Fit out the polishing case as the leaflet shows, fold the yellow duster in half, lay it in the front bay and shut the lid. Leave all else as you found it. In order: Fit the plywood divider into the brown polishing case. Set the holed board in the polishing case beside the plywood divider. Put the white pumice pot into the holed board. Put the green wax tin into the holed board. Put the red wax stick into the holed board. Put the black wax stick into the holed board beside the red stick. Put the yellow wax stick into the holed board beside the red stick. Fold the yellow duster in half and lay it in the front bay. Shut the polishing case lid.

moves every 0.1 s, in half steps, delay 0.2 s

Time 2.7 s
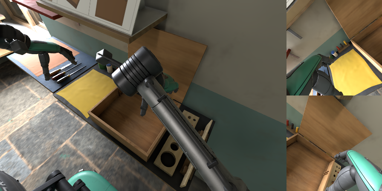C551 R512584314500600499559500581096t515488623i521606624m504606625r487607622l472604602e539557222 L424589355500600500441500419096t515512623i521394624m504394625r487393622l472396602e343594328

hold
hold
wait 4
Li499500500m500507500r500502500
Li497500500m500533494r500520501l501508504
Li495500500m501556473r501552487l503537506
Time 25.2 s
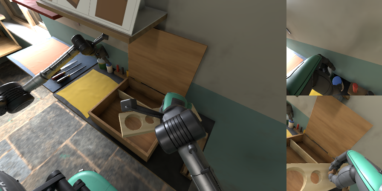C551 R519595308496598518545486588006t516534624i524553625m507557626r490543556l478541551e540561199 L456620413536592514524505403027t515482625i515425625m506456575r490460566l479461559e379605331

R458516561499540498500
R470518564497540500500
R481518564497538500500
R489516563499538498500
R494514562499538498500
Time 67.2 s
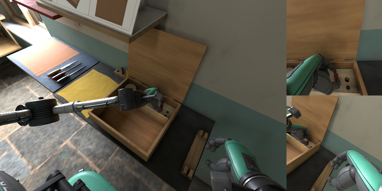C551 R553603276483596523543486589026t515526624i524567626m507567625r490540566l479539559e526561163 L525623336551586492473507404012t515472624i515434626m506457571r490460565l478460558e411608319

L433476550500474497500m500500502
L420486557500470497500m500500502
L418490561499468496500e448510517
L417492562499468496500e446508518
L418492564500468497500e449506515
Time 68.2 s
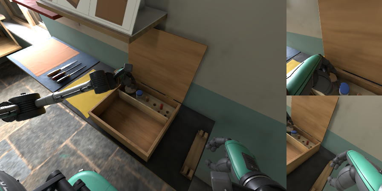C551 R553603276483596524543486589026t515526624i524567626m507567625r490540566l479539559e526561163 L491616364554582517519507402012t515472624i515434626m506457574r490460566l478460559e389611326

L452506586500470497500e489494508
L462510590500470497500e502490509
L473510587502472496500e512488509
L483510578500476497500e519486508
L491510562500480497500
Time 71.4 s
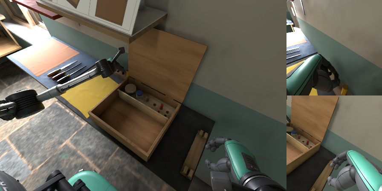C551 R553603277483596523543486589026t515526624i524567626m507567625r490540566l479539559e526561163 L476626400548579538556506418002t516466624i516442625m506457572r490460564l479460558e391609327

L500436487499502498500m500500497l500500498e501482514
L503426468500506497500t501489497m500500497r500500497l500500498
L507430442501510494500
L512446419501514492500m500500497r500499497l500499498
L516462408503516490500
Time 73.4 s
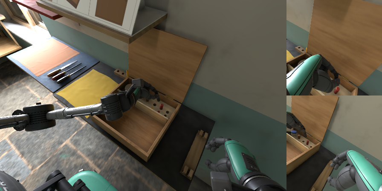C551 R553603276483596523543486589026t515526624i524567626m507567625r490540566l479539559e526561163 L522608335581557513514503401003t515466624i516442625m507455563r489458556l478458551e409614314

L512538493
L501526502
L498512501
hold
hold
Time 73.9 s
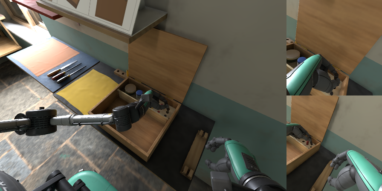C551 R553603277483596523543486589026t515526624i524567626m507567625r490540566l479539559e526561163 L528616331584554508508502400003t515466624i516442625m507455563r489458556l478458551e408616311

L502506499
L502510496
L504512495
L502510496
L500508497
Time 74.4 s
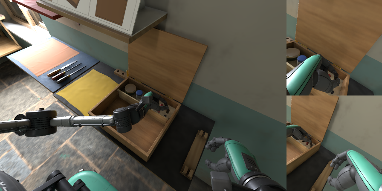C551 R553603276483596523543486589026t515526624i524567626m507567625r490540566l479539559e526561163 L529618331584554508508502400003t515466624i516442625m507455563r489458556l478458551e409616310

L499506498
L496506501
L493504500501500502500
L499502498501500512500
L507500500498500521500
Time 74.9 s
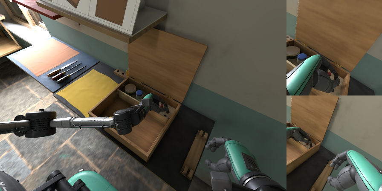C551 R553603276483596523543486589026t515526624i524567626m507567625r490540566l479539559e526561163 L528620330584554508508503400003t515466624i516442625m507455563r489458556l478458551e408617310

L517498500497500530500t502490497i502509497e543468508
L522500499498500534500e551454515
L523504498498502534500i502510497e554446515
L522510499498502531500t501489497e548446511
L513516498498500521500e532462509
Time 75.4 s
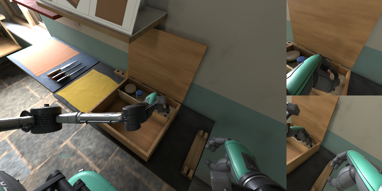C551 R553603276483596523543486589026t515526624i524567626m507567625r490540566l479539559e526561163 L531621331568573508508504400003t516466624i517442625m507455563r489458556l478458551e418608312

L503522498500500510500i501511496e510482507
L500520500t502489496e499494508
L500512500e498494507
L500506497e499496506
hold
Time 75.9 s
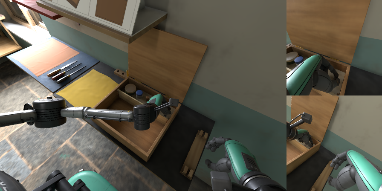C551 R553603277483596523543486589026t515526624i524567626m507567625r490540566l479539559e526561163 L533626331560580508507504400002t515466624i516442625m507455563r489458556l478458551e422603314

hold
L500500500
Lt502492498i501508498
Lt501497499i501503499
Lt500501500i500499500
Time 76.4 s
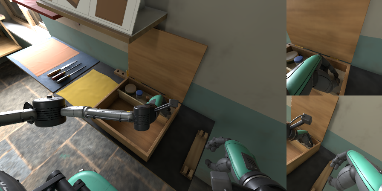C551 R553603277483596523543486589026t515526624i524567626m507567625r490540566l479539559e526561163 L533626331560579508507504400002t515466624i516442625m507455563r489458556l478458551e422602315

Lt500501500i500499500
Lt500502500i499498500
Lt500502500i499498500
Lt500505500i499494499m500500502r500501501l500501501
Lt500504500m500500504r501503503l500500503
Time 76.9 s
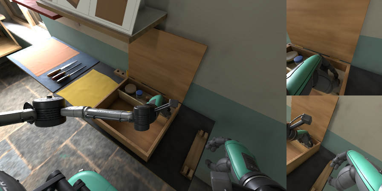C551 R553603276483596523543486589026t515526624i524567626m507567625r490540566l479539559e526561163 L533626331560579508507504400007t515469624i515439626m507455563r489458556l478458551e422602315

Lt500502500i500496500m500501504r500502506l500501504
Lm499501508l501502506
L500496500m499500506r500500503
L500478500m499499507r500500502l500500502e503486510
L495458504t500501501m500500503r500500502l500500502e501472524
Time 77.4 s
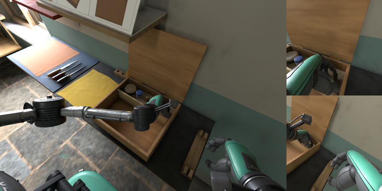C551 R553603276483596523543486589026t515526624i524567626m507567625r490540566l479539559e526561163 L533626331560580508507504400012t515472624i515434626m506456572r490460562l478460558e422602315

L468456524502496499500r500500502e480480537
L436468545503492500500r500500502l501501502e452498543
L417480559504492502500r500500502e435508543
L413486564504492502500e429508542
L414492566503492500500e425516533
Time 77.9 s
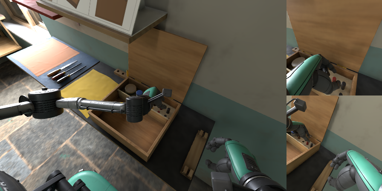C551 R553603276483596524543486589026t515526624i524567626m507567625r490540566l479539559e526561163 L522617338560579512512506401013t515473625i515434626m506457574r490460565l479461560e414600324

L414494566503492500500
L416494568504492502500
L417494569504490502500
L420496570504490502500e429496522
L421498571506490501500e428490521
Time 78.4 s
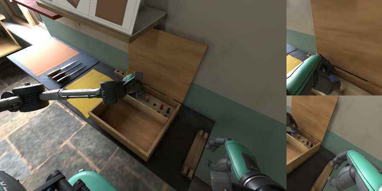C551 R553603276483596524543486589026t515526624i524567626m507567625r490540566l479539559e526561163 L500616356558579518519509402013t515473625i515434626m506457574r490460566l479461560e395603331

L423498574506488501500e433488517
L428498578506486501500e444490512
L446504585507484502500e463490507
L464508592507484502500e485490506
L490512584507484502500e512492503
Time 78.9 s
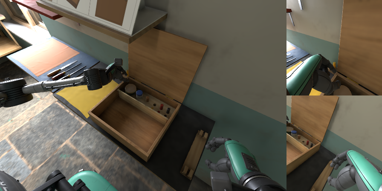C551 R553602276483596524543486589026t515526624i524567626m507567625r490540566l479539559e526561163 L481616379554579530531514406013t515473625i515434626m506457574r490460566l479461560e379600335

L510516570506486501500e534496502
L523512551506488501500e540496500
L522510533503492500500
L515504516
hold
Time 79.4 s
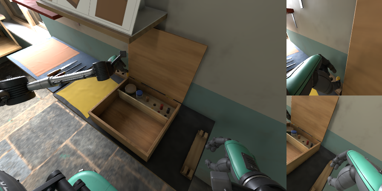C551 R553603277483596523543486589026t515526624i524567626m507567625r490540566l479539559e526561163 L483619394550578538540518410013t515473625i515434626m506457574r490460566l479461560e385599335

hold
hold
L500508500503498500500
L501518502
L501526502
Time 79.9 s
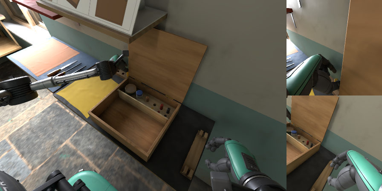C551 R553603276483596523543486589026t515526624i524567626m507567625r490540566l479539559e526561163 L483619394550578539540519410013t515473625i515434626m506457574r490460566l479461560e386599335

L498526501
L497526500
L500518500
L500510500
hold
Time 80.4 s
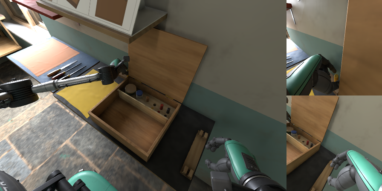C551 R553603276483596523543486589026t515526624i524567626m507567625r490540566l479539559e526561163 L483626395549578539540519411013t515473625i515434626m506457574r490460566l479461560e387601334

hold
hold
Lt500493500i500505500
hold
Lt500493500i500506500
Lt500493500i500506500
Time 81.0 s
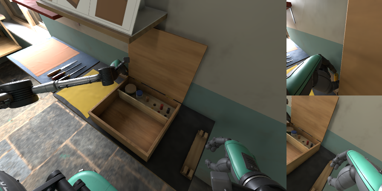C551 R553603276483596523543486589026t515526624i524567626m507567625r490540566l479539559e526561163 L483626395549578539540519411005t515467625i516438626m506457574r490460566l479461560e386601334

Lt500496500i500506500
Lt501495498i501505498
Lt501491496i502509496m500500498r500499498l500500498
Lt501486495i502511495m500500497r500500497l501500497
L500490500
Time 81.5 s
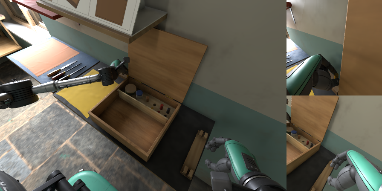C551 R553603276483596523543486589026t515526624i524567626m507567625r490540566l479539559e526561163 L483626395549578539540519411002t515465625i516441625m506456573r490460565l479461559e386601334

L500476500t501487496m500500497r500500497l501499497
L495456494500502503500m500500497r500500497
L487438482498508507500t502488496m500500497l500500498e484476515
L480428463496512511500m500500497r500500497l500500498e476472518
L479428441495516516500e478474517
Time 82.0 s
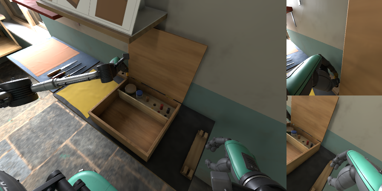C551 R553603277483596523543486589026t515526624i524567626m507567625r490540566l479539559e526561163 L482616392548580537537520409001t514465624i516441625m506456568r490460561l479460555e385599335

L496438424495518516500m500500497r500499497l500499498e497480512
L522452416495518516500e526484505
L548470414495516516500m500500497r500499498l500499498e554488499
L567484416494514515500e574490492
L577494423494512512500e582490486
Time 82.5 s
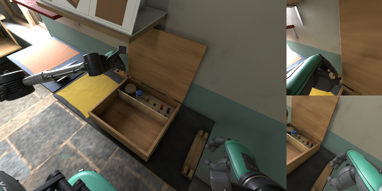C551 R553602276483596523543486589026t515526624i524567626m507567625r490540566l479539559e526561163 L484605374542586528523520405001t515465624i516441625m506456565r490459557l478459553e387593338

L581500428496510511500m500499498r500499499l500499499
L583506431496510511500
L584510432497510510500
L584514435496510508500r499498499
L582520436496510508500e573484461
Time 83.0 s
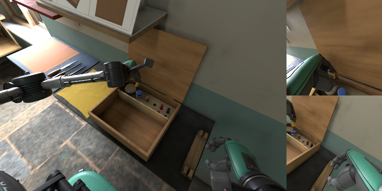C551 R553603276483596523543486589026t515526624i524567626m507567625r490540566l479539559e526561163 L507606354534592520511518402002t515465624i516441625m506455562r490458556l478458551e409591332

L574524445496510508500
L559528456498510507500
L539532471498506507500
L518532487
L503524498500502500500
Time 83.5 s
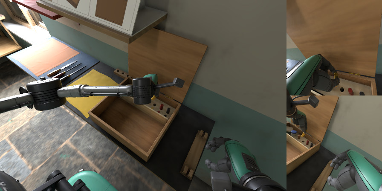C551 R553603276483596523543486589026t515526624i524567626m507567625r490540566l479539559e526561163 L522613342529594516503516401002t515465624i516441625m506455562r490457555l478458551e425589322

L498512501
hold
hold
hold
L500506497e500496503
L499510496e499494506
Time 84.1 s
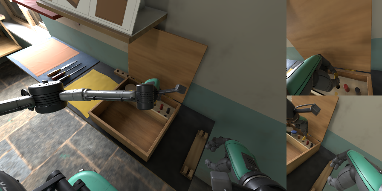C551 R553603276483596523543486589026t515526624i524567626m507567625r490540566l479539559e526561163 L522615342529594516502516401002t515465624i516441625m506455562r490457555l478458551e425590321

L499512496e499492506
L501510494e501492504
L500508497
L500508500
L503506500
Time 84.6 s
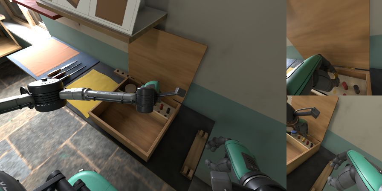C551 R553603276483596523543486589026t515526624i524567626m507567625r490540566l479539559e526561163 L522618341529594516502516401002t515465624i516441625m506455562r490457555l478458551e424588322

L507502500499500498500e504490502
L502500499499500488500e489490516
L490500500499500478500
L480502503500498470500t503488496
L475506503499498466500
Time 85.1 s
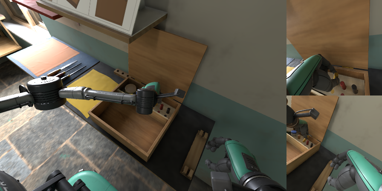C551 R553603276483596524543486589026t515526624i524567626m507567625r490540566l479539559e526561163 L522619341539591515503515401002t514465624i516441625m506455562r490457555l478458551e422588325

L477512502499500466500
L478518501498500467500
L486522501499500478500e463522507
L494524502e484510502
L500520500e497504500
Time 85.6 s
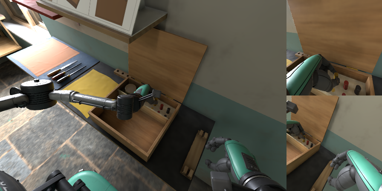C551 R553603276483596523543486589026t515526624i524567626m507567625r490540566l479539559e526561163 L518622341560579514507512401002t515465624i516441625m506455562r490457555l478458551e408597329

L502516499
L500506500
hold
hold
Rt500494500i500506500m500506500 Lt501494498i501505498
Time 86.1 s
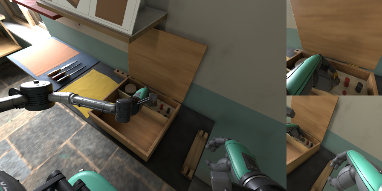C551 R553603276483596523543486589026t515526624i524567626m507567625r490540566l479539559e526561163 L518625341560579514507513401002t515465624i516441625m506455562r490457555l478458551e408598329

Rt500489500i500511500m500511500 Lt500501500i500501500
Li500499500
Lt500501500i500498500
Lt500502500
Lt500503500i499497500
Lt500505500i499495500m500501504r500502504l501502502
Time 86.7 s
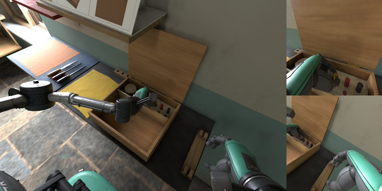C551 R553603276483596523543486589047t515516624i524578626m507578625r490540566l479539559e526561163 L518625341560579514507513401005t515467624i516439625m506455562r490457555l478458551e408598329

Li499497500l500501503
Lm500501508r500502507l501502506
Lm500500504r500500504l500501504
R490498507 L500488500m500500503r500500504
R472494519498500501500 L500466500m500500502l500500502
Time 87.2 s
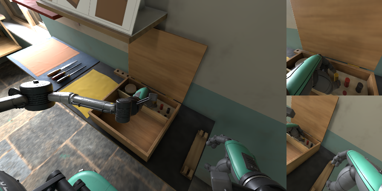C551 R553603276483596523543486589048t515515624i524578626m507578625r490540566l479539559e526561163 L518625341560579514507513401011t515472624i515434625m507457568r490459561l478460555e408598329

R448490534497500500500 L480454510501504502500r500500502
R427488546496502498500 L447458529502512509500m500500502r500500502l501500502e447478537
R415486556496502498500 L419470548504518515500m500500502e413474547
R409482562496502498500 L408476554504522515500m500500502r500501501e398474544
R408484564496502498500 L405484553502524516500m500500502r500501501l500500501e392474535
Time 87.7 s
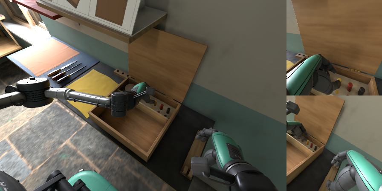C551 R539600286484596521544488589048t515515624i524578626m507578625r490540566l479539559e530561169 L509617346556582511500514401011t515472624i515434625m507457571r490459565l478461559e399593335

R408488564496502498500 L405490553502524516500m500500502e390472527
R409490565496502498500 L404494552505522516500e392468518
R409490565496502498500 L404498549505522516500e392466508
R410490567496502498500 L404502549503524518500
R411492568496502498500 L403506547503524518500
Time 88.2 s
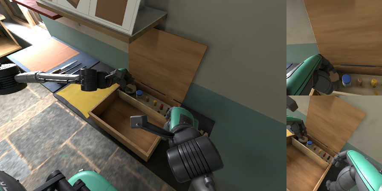C551 R516597302486597518545490589048t515515624i524578626m507578625r490540566l479539559e539561191 L484615360546589504478515404011t515472624i515434625m507457574r490460566l478461560e371586341

R412496570496502498500e504490626 L402512546503524518500
R415500570496502498500e491486629 L403516544502524516500
R416504572496502498500e480488627 L404522542500522517500
R416510572494502499500e469496625 L404524539503522518500
R416518572496502498500e461496616 L404526539503524518500
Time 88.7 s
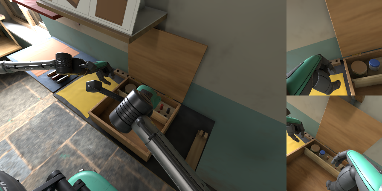C551 R494597321488598514547493588048t515515624i524578626m507578625r490540566l479539559e539559224 L458619371532595497456512411011t515472624i515434625m507457574r490460566l478461560e346577337

R420530570496500498500 L404528539503524518500
R421538568496500498500 L403528537502522516500
R427550566496502498500 L403532534502522516500
R431556564498502497500 L412530533502522516500
R434562562498502497500e435522573 L424526529502518513500
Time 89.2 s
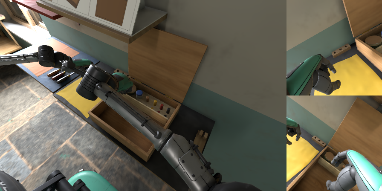C551 R475604337490599509548496588048t515515624i524578626m507578625r490540566l479539559e526561251 L434625380518598495440507420011t515472624i515434625m507457574r490460566l478461560e332570329

R435568561497502500500e433524564 L439520523503514510500
R439572558497502500500e430530560 L454516515502510509500
R445570553e433534550 L472510509501508504500
R455562546499500498500 L488504504
R465548536
